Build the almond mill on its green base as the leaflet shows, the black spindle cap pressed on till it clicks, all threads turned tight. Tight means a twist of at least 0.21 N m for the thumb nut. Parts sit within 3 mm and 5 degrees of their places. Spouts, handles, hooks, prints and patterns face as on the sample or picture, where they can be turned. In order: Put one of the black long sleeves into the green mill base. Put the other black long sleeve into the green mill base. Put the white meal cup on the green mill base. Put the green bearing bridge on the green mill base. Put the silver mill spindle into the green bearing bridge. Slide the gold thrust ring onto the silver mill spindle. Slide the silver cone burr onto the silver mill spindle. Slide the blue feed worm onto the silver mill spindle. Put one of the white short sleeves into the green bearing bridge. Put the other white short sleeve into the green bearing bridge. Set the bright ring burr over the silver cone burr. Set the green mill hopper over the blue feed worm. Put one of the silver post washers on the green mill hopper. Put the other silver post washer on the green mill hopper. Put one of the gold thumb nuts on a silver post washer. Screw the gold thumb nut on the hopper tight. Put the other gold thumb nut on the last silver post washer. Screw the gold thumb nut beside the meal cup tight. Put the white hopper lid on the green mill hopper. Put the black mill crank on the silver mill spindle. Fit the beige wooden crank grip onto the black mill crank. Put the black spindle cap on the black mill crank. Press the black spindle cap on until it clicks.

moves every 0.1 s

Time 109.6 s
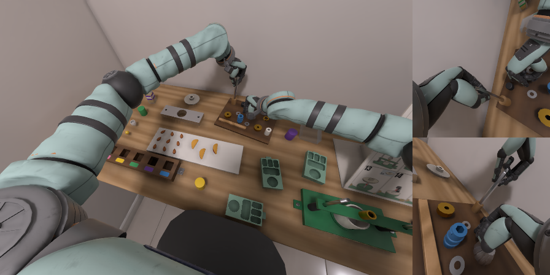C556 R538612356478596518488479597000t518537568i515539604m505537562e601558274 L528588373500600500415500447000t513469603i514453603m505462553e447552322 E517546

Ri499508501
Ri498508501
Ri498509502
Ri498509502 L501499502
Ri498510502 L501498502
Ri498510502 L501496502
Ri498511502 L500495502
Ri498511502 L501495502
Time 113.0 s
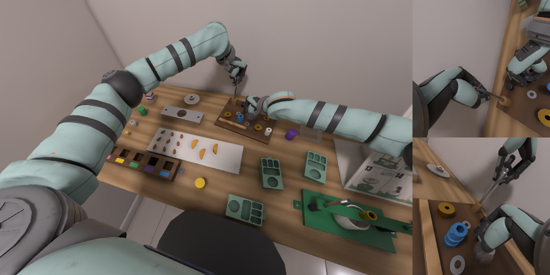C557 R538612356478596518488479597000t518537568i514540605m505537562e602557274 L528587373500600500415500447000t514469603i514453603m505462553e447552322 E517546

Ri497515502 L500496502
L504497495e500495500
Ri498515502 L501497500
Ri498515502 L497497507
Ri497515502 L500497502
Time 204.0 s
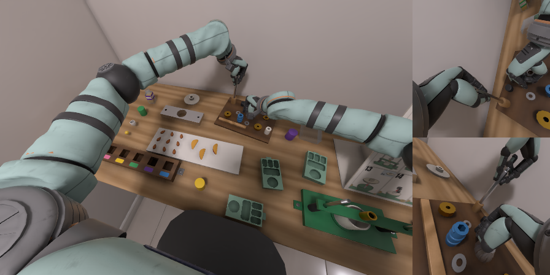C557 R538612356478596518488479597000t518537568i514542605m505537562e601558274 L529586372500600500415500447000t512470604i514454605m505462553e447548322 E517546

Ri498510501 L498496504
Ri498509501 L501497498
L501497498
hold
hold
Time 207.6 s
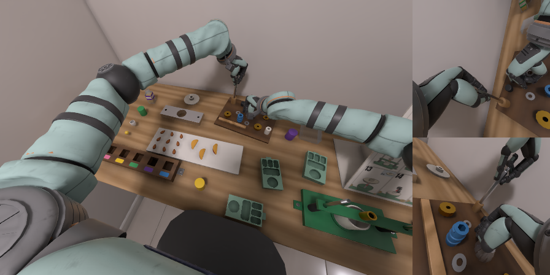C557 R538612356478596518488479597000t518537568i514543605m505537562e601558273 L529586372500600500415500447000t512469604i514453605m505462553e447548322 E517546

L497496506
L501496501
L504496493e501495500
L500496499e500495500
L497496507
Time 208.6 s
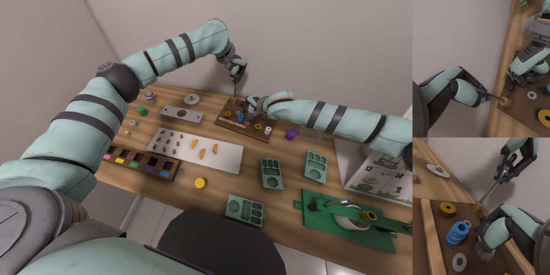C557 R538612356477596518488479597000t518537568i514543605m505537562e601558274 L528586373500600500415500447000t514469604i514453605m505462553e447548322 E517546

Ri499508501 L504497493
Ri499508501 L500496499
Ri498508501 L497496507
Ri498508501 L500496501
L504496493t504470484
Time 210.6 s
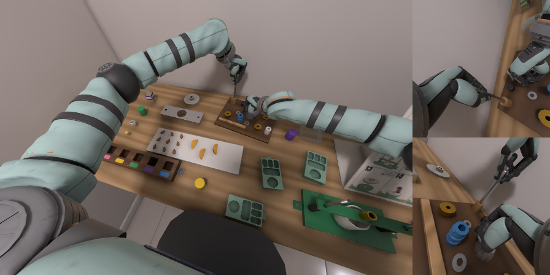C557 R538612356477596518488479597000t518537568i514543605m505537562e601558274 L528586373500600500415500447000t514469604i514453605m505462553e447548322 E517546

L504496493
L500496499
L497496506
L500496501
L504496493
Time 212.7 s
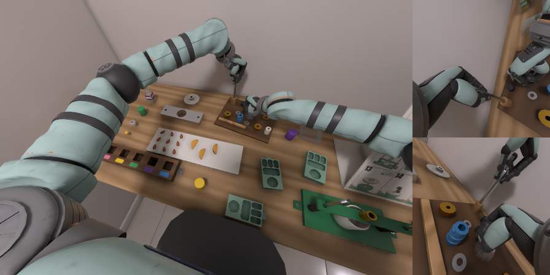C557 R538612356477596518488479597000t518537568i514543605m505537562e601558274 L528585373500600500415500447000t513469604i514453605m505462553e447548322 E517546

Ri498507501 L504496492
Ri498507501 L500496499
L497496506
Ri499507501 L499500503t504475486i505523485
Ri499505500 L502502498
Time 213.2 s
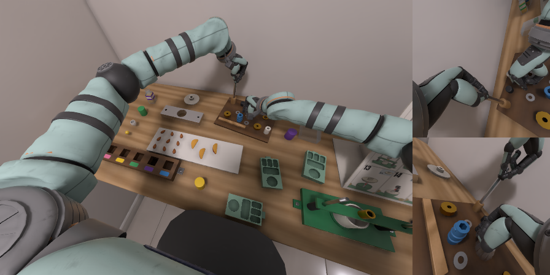C556 R538612357477596518488479597000t518537568i514545606m505537562e601558275 L529584372500600500415501447000t512465603i515460603m505462553e447548323 E517546

R501516501i499504500 L498502504t501499502i499497502m500502510
Ri499504500 L494502510i499496503
Ri499504500 L498502504i499497502
Ri499504500 L502503497t501491496i501506497m500500502e499497500
Ri499503500 L499503503t502480490i503518490m500500498
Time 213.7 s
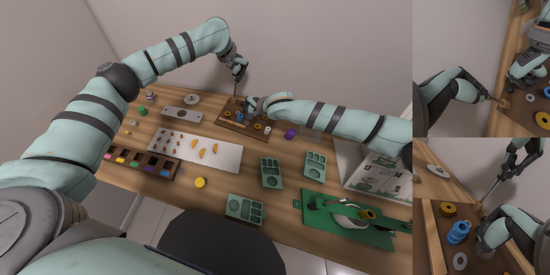C556 R538612357477596518488478597000t518537568i514544606m505537562e601558275 L529584372500600500415500447000t513466605i514457605m505464562e447547323 E517546

Ri499504500 L495502510t503472485i505525485m500500497
Ri499504500 L499501503t503476489i504522489
L502501497t502473487i504524487m500500497
R500515500i499503500 L499501503t503471484i505526484
Ri499503500 L495501509t505470483i506528482m500500497
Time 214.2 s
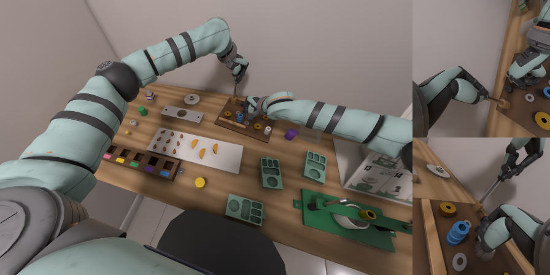C556 R538612357477596518488479597000t518537568i514543605m505537562e601558274 L529584372500600500415500447000t512465604i515459605m505464558e447547323 E517546

Ri499503500 L498501503i506527482
L502501498m500500497
Ri499502500 L499501504
Ri499502500 L494501510i505525483m500500498
Ri499502500 L497501505i505523484m500499498
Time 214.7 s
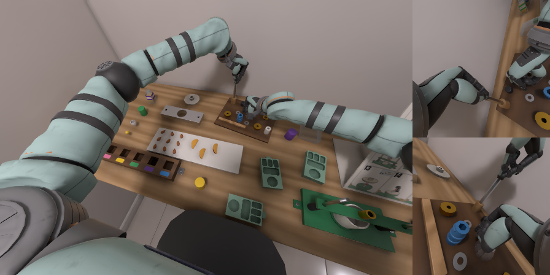C556 R538612357477596518488479597000t518537568i514545606m505537562e601558275 L529584373500600500415500447000t510465604i515463603m505464554e447547323 E517546

Ri500501499 L501501500
R501516500i500500499
Ri500501499
R500516499i500501499 L500500503
Ri500501499 Lt508476488i504517489m500499499
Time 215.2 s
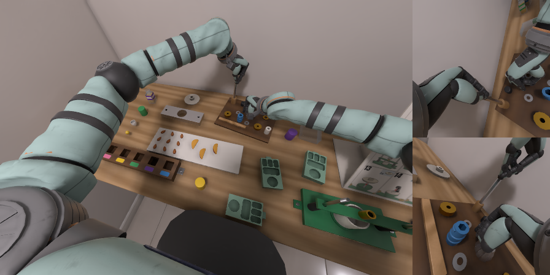C556 R538612357477596518488478597000t518537568i514543605m505537562e601558275 L529584371500600500415500447000t508463603i516464603m505463553e447547323 E517546

Ri500501499 Lt506484492i503510494m500499498
Ri500501499 L500501502t504492497i501502499
Ri500501499 Lt504499500i501495502m500499498
Ri500501499 Lt503499500m500500502
Ri500501499 L500500502t503499499m500501504
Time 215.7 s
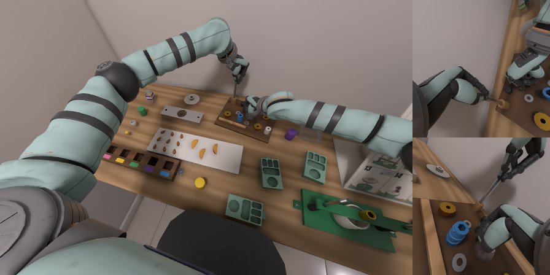C556 R538612357477596518488478597000t518537568i514543605m505537562e601558274 L529584371500600500415500447000t509465604i516459605m505462552e447547323 E517546

Lm500502505
hold
Ri499502500 L500501501m500501502
Ri499502500 Li501499500m500500502
Ri499502500 L500501501t502501500i501497501
Ri499502500 Lt501509501i500490502m500500504
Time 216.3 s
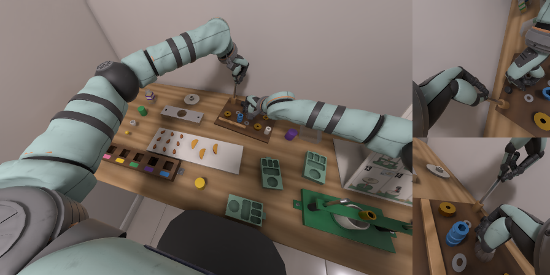C556 R538612357477596518488479597000t518537568i514543605m505537562e601558274 L529585371500600500415500447000t509465603i517459605m505463557e447547322 E517546

Ri499502500 Lt501516501i499482502m500500505
Ri499502500 Lt500515501i498483501m500500505
Ri499502500 Lt501510500i498489500m500500503
Ri499502500 Lm500500503
Ri499502500 Li498499499m500500503
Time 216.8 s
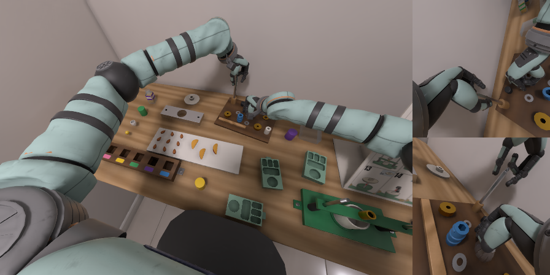C556 R538612357477596518488479597000t518537568i514543605m505537562e601558274 L529584371500600500415500447016t511481604i515440606m505464561e447547323 E517546

Ri499502500 Lt501500500
Ri499502500 Lm500499503
Ri500501500 Li499501500m500499503
Lt501499501i499501500
Lm500499503
Ri499501499 Lt501500501i500502500
L499505503t501495500i500506500m500499501
L498509506t500497499i500503499
L497512507t501487497i501511497m500500499
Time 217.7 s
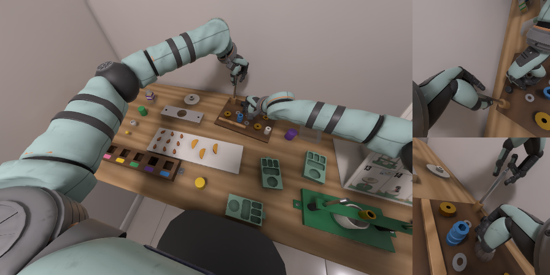C556 R538612357477596518488478597000t518537568i514543605m505537562e601558275 L529585372500600501415501447011t513478605i513445605m505463560e447547323 E517546

Ri500501499 L496514508t502478493i503520493m500500499
Ri500500499 L496514507t503471488i505527488m500500498
Ri500500499 Lt502477490i503519491m500500499
Ri500500499 Lt499484493i502512494m500499499
Ri500499499 L497510503499500500500t496494498i501504499m500499498
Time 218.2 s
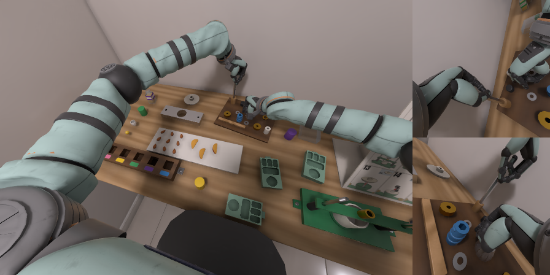C556 R538612357477596518488478597000t518537568i514544606m505537562e601558275 L529587374500600500415500447000t519464601i516458602m505461552e448549323 E517546

Ri500499499 Lt494502501i498497501
Ri500499499 Lt493505502i497495502m500501501
Ri500499499 L495509503t493505502i498495502m500502503
Ri500499499 L493512503m500502505
Ri500499499 L493513503t494496499i501507498m500502506
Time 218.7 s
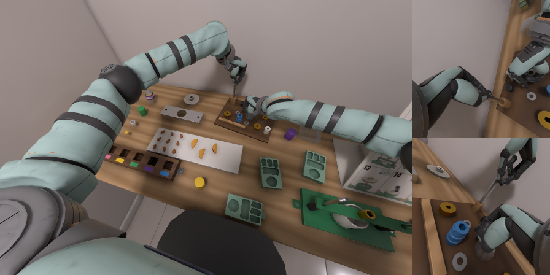C556 R538612357477596518488478597000t518537568i514544606m505537562e600558275 L528587374500600500415500447000t520467602i514452604m505462551e447549323 E517546

Ri500499499 Lt495484493i503518492
Ri500499499 L498506503500500500500t498474486i506526485m500500502
Ri500500499 Lt501473486m500499500
Ri500500499 Li504526485m500499499
Ri500500499 L500500501m500500499
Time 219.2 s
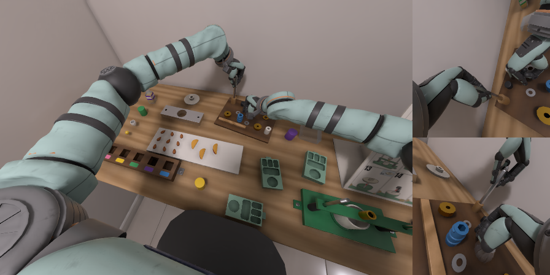C556 R538612357477596518488478597000t518537568i514542605m505537562e601558274 L527589374500600499415500447000t517468603i514452604m505462554e447550322 E517546

Ri500500499 Lm500500499
Ri500501499 Li505525486m500500499
Ri500501499
Ri499501499
L500500501t502473486
L500498501
Ri499501499 L500496501
Ri499501500 L500495501
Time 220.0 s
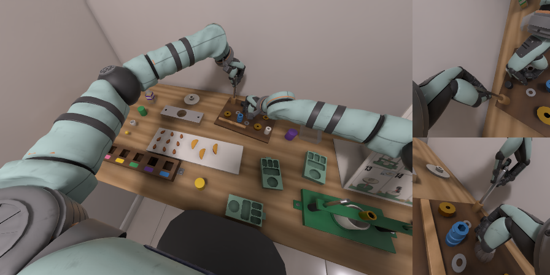C557 R538612356477596518488479597000t518537568i514542605m505537562e601558274 L527589374500600499415499447000t517468603i514452604m505462553e447549322 E517546

L500494501
Ri499502500 Lt503473486
Ri499502500
Ri499503500
Ri499503500
Ri499503500
Ri499503500
Ri499503500 Lt504473485
Ri499503500
Ri499503500 L499496502
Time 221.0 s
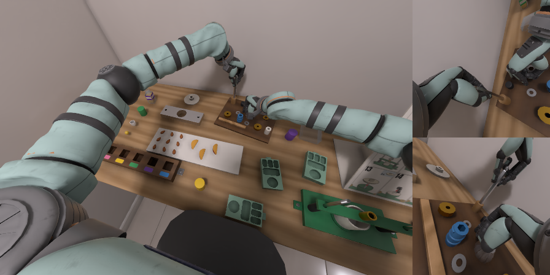C557 R538612356477596518488479597000t518537568i514542605m505537562e601558273 L527588374500600500415500447000t518468603i514452604m505462553e446549322 E517546

Ri499504500 L496497505
Ri499504500 L497497503
Ri499504500 L504498493t497477488i504517490
Ri499503500 L507500492
Ri499504500 L503501501
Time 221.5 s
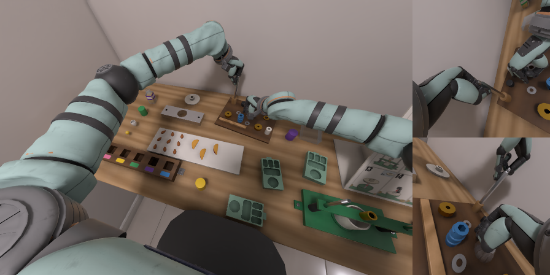C557 R539612356478596518488479597000t518537568i514542605m505537562e602558274 L526587374500600500415500447000t522461601i515463600m505462553e446549322 E517546

Ri499504500 L503501502i503516490
Ri499505500 L507501495t495479488
Ri499504500 L508501494
Ri499504500 L504501501
Ri499505500 L503501502
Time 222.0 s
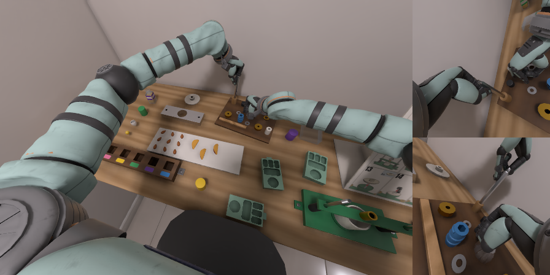C557 R539612356478596518488479597000t518537568i514542605m505537562e602558274 L526587375500600500415500447000t523462601i516464600m505462553e447549322 E517546

Ri499505500 L507501495
L508501493
Ri499504500 L504501501t495478488
Ri499505500 L503501502
Ri499506501 L507501494
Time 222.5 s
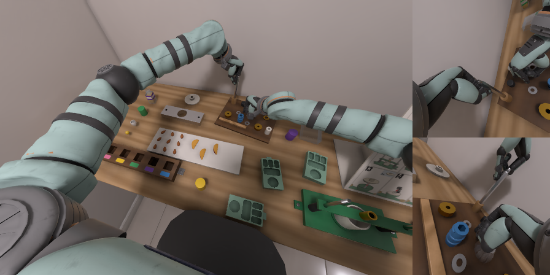C557 R539612356478596518488479597000t518537568i514543605m505537562e602558274 L526587375500600499415500447000t523462602i516464600m505462553e447549322 E517546

Ri499505500 L508501493i504516490
Ri499505500 L504501502
Ri499506501
Ri499506501 L507501494t495477487i504516489
Ri499505500
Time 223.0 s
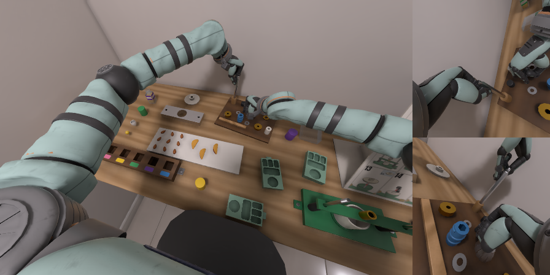C557 R539612356478596518488479597000t518537568i514543605m505537562e602558274 L526587374500600500415500447000t523462602i516464601m505462553e446549322 E517546

Ri499505500 L504501501
Ri499506501 L504501502
Ri499506501 L507501495
Ri499505500 L508501493
Ri499505500 L504501501
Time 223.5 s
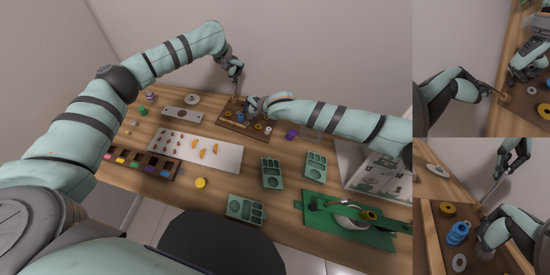C557 R539612356478596518488479597000t518537568i514542605m505537562e602558274 L526587374500600500415500447000t523462602i516464601m505462553e446549322 E517546

Ri499506501 L503501502
Ri499506501 L507501495
L508501494
L504501501i504516489
R500515498i499506501 L503501502
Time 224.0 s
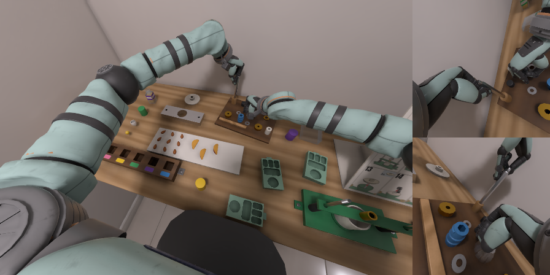C557 R539612356478596518488479597000t518537568i514542605m505537562e602558274 L526587375500600499415500447000t523462602i516464601m505462553e447549322 E517546

Ri499507501 L507501495
Ri499506501 L508501493
Ri499506501 L504501501
Ri499507501 L503501502
Ri499507501 L507501495
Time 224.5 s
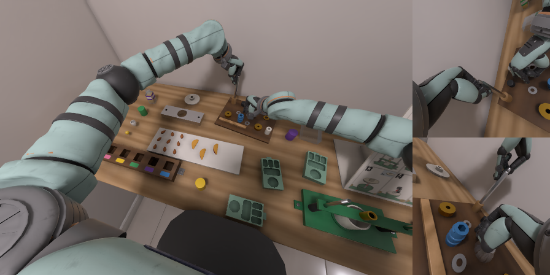C557 R539612356478596518488479597000t518537568i514543605m505537562e602558274 L526587375500600499415500447000t523462602i516465601m505462553e447549322 E517546

Ri499506501 L508501494
Ri499506501 L504501501
Ri499507501 L503501502
Ri499507501 L507501495
Ri499506501 L508501493
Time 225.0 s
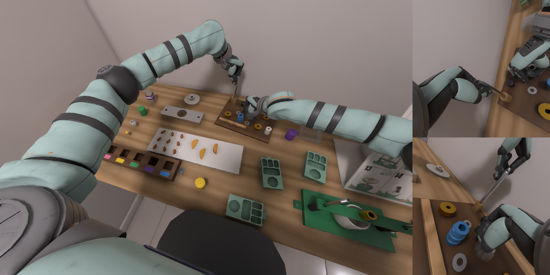C557 R539612356478596518488479597000t518537568i514543605m505537562e602558274 L526587374500600500415500447000t523462602i516464601m505462553e446549322 E517546

Ri499506501 L504501501
Ri499507501 L503501502
L507501495
Ri499507501 L508501494
Ri499507501 L504501501
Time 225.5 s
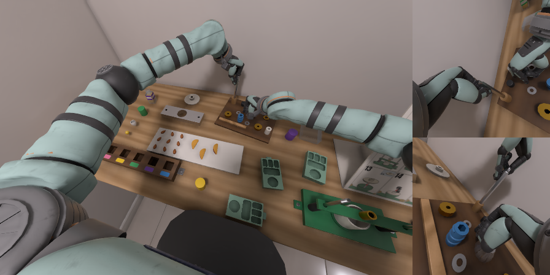C557 R539612356478596518488479597000t518537568i514542605m505537562e602558274 L526587374500600500415500447000t523461602i516465601m505462553e447549322 E517546

Ri499508501 L503501502
Ri498508501 L507501495
Ri499507501 L508501494
Ri499507501 L504501501
Ri499507501 L503500502
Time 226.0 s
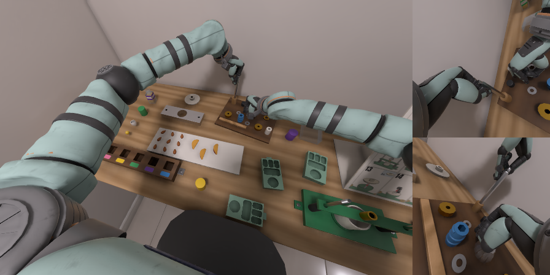C557 R539612356478596518488479597000t518537568i514542605m505537562e602558274 L526587375500600499415500447000t523461602i516465601m505462553e447549322 E517546

Ri499508501 L507500495
Ri499507501 L508501494
Ri499507501 L504501501
Ri499508501 L503500502
Ri498508501 L507500495e502497500
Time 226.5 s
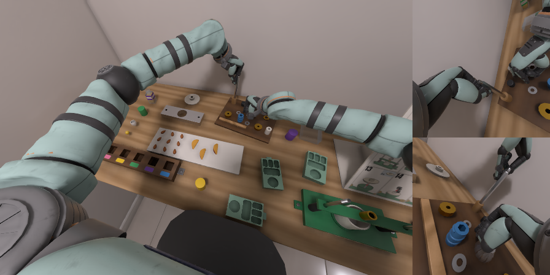C557 R539612356478596518488479597000t518537568i514543605m505537562e602558274 L526586375500600499415500447000t523461602i516465601m505462553e447549322 E517546

Ri499507501 L508501494e501497500
Ri499507501 L503501501
R500516498i499508501 L503500502
Ri499508501 L507501495
Ri499507501 L508501494
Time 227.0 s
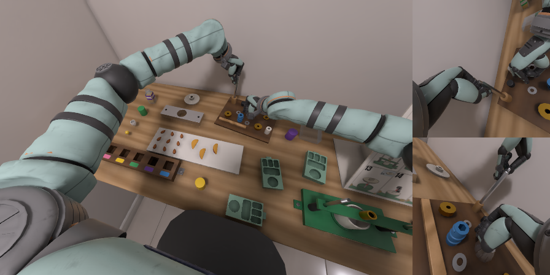C557 R539612356478596518488479597000t518537568i514543605m505537562e602558274 L526586374500600500415500447000t523461602i516465601m505462553e446548322 E517546

R500515499i499507501 L504501502
Ri499508501 L503501502
Ri499508501 L507500494
Ri499507501
Ri499507501 L504501502
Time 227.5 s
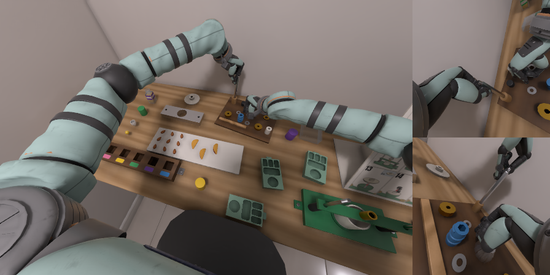C557 R539612356478596518488479597000t518537568i514542605m505537562e602558274 L526586374500600500415500447000t523461602i516465601m505462553e446548322 E517546

Ri499508501 L502501504
Ri499508501 L504501499
Ri499507501 L506501496
Ri499507501
R500516499i499507501
